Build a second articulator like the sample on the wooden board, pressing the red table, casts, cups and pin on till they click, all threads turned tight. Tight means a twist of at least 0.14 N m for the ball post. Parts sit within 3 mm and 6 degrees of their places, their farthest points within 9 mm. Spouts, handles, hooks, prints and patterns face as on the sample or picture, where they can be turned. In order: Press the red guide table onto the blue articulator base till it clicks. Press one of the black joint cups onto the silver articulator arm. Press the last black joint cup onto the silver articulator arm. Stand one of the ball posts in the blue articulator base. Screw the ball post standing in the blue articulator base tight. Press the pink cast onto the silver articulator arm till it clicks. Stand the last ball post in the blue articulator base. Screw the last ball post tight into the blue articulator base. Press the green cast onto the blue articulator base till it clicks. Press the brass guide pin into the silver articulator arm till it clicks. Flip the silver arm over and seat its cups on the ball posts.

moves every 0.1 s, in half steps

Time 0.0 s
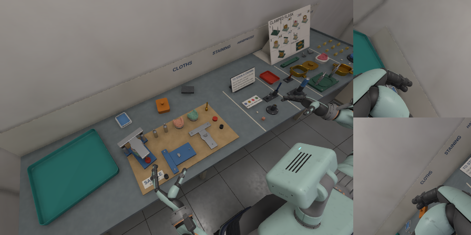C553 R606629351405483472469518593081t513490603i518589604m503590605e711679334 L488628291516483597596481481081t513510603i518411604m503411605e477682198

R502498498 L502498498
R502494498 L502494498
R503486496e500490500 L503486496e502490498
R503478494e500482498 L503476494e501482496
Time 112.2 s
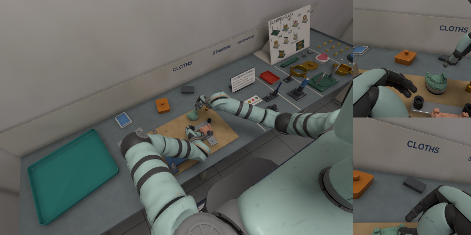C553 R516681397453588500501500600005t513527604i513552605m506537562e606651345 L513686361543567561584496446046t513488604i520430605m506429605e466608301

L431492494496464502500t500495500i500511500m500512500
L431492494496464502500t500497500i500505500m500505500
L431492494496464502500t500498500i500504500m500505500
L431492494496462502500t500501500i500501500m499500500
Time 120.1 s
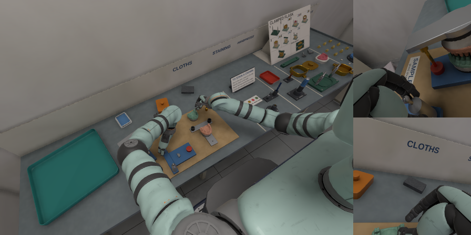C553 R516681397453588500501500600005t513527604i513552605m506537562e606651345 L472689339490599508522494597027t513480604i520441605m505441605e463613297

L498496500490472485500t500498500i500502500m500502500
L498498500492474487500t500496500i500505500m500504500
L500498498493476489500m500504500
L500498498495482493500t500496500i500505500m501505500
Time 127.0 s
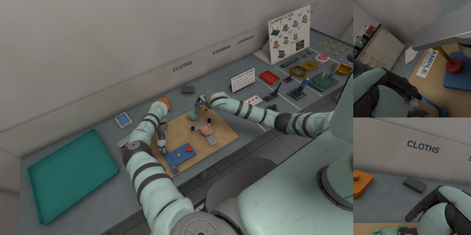C553 R516682397453588500501500600005t513527604i513552605m506537562e606652345 L471689340501600500491500600016t514476605i521448605m505446604e465617297

L503498496500532502500t498501500i500499500m500498500
L503498496500510502500t498501500i500498500m500497500
Lt498501500i500498500m500497500
Lt499501499i500498500m500499500
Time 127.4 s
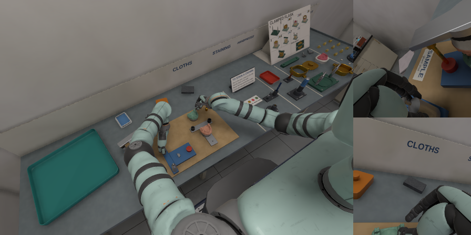C553 R516681397453588500501500600005t513527604i513552605m506537562e606652345 L472690339501600499500501600021t513479605i521446605m505444604e466617298

L500496498500496500500m500501500
L500496498500478500500t499500499m500501500
L500498498500454502500
L500498496500426502500i500498500
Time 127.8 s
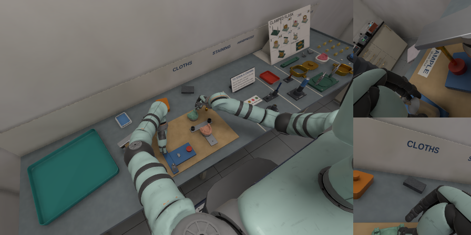C553 R516681397453588500501500600005t513527604i513552605m506537562e606652345 L472690340500600499482501598022t512479604i521445605m505444604e466617298

L500496496500406500500m500499500e473496481
L500496498500398500500
L500496498500396500500t501500501
L501496496502396500500m500499501
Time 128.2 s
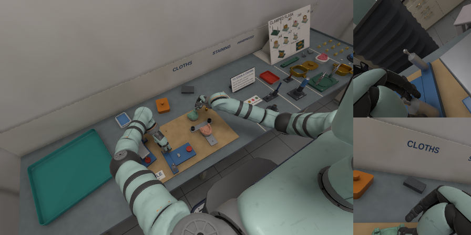C553 R516682397453588500501500600005t513527604i513552605m506537562e606652345 L472689340500600499419500559023t512479604i521443605m505443604e457617290

L500496496502394500500e434500425
L500498496500394500500i499499500
L502498498500396500500
L502496498502396500500
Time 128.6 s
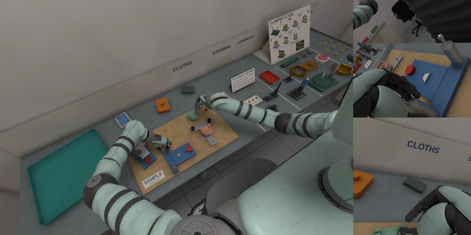C553 R516681397453588500501500600005t513527604i513552605m506537562e606652345 L472690340499600499404499473024t513479605i520442605m506442605e444616273

L502496498502398500500e462474434
L502496498502410500500
L502496498502424500500
L504498498502432500500
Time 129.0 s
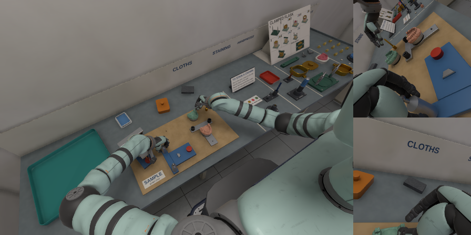C553 R516681397453588500501500600005t513527604i513552605m506537562e606651345 L471690339499600499440499420025t513479605i520442605m506442605e438609263

L508498497500436498500e492492487
L508496497500438498500e501550460
L502496498502436500500e510574450
L498496498500424502500
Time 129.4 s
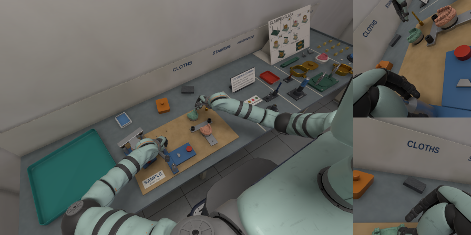C553 R516681397453588500501500600005t513527604i513552605m506537562e606652345 L472689339501600499485499401025t513479605i520442605m506442605e438615256

L500496500500408502500t500498500m500501500
L500496500500396502500t500493500i500505500m500501500
L500496500500394504500
L502498500500408504500t500494500i500503500
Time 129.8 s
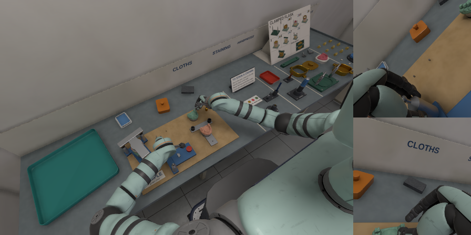C553 R516681397453588500501500600005t513527604i513552605m506537562e606652345 L472689339501600500557499418018t513475605i520444606m506443605e447632255

L502498500500430502500t500497500
L500498498500456502500t501493498i500503499m500503499
Lt502488496i499506498m500505498
L502498498498510502500t503486495m500506498
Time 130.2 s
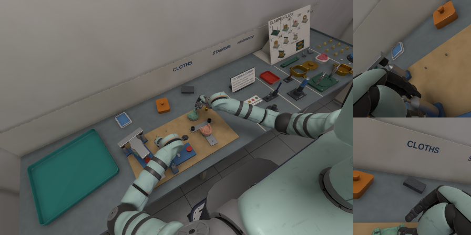C553 R516681397453588500501500600005t513527604i513552605m506537562e606652345 L472689339501600501577500436016t512474605i520445605m506445605e454641258

L500498498498534502500t502490497i499505499m500503499
L500498498500562500500t502490497e453448482
L502498500500590498500t501488496i499506498m500503499
L502498498500604498500t501487496i499507498
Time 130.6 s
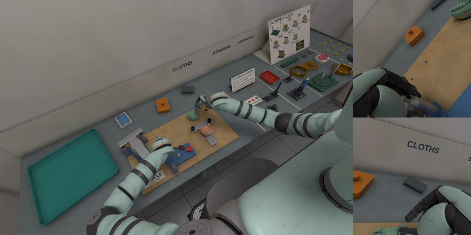C553 R516681397453588500501500600005t513527604i513552605m506537562e606651345 L472689339500600499532499405015t513473604i520445605m505445604e445631254

L502498498500606498500t502486496m500504499
L504498500500596498500i499508498
L504498500500578498500e477422539
L506498497500566498500e486420554
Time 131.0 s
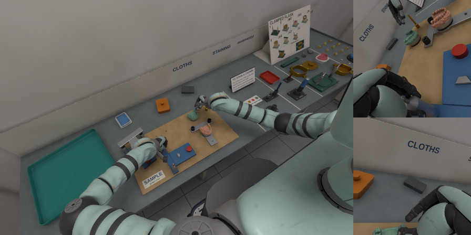C553 R516682397453588500501500600005t513527604i513552605m506537562e606652345 L472690339500600499472499404015t512473604i520445605m505445605e438613257

L504498498500562500500
L502496500500564502500e506500519
L504496500500568500500
L504498498500574498500
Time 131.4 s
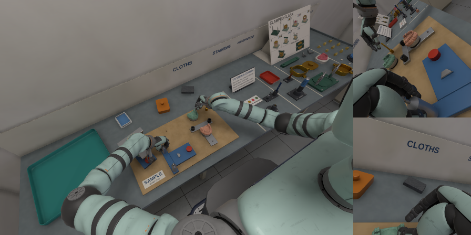C553 R516681397453588500501500600005t513527604i513552605m506537562e606652345 L471689340500600499425499433015t513473605i520445605m505445605e438610263

L504498498500588498500
L506498497500600500500
L506498497500606500500
L508498497500606500500
